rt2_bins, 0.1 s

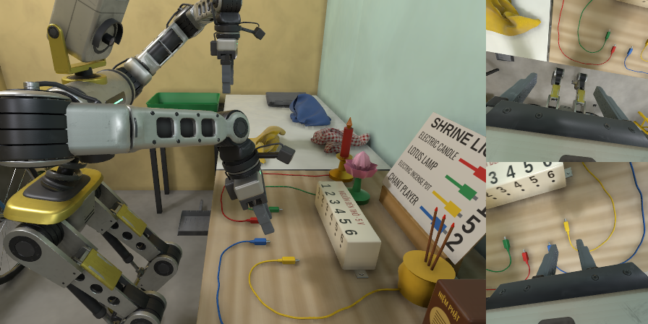R 496 -263 106, 37 1 -93, 5 -100 0, 36. L 392 95 308, 0 0 -100, 0 -100 0, 110. Base. Camera 463 -799 478, -3 91 -41, 100 4 1

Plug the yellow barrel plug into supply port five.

0 132 126 121 127 126 129 181 128 128 128 128 128 128 0 128 128 128
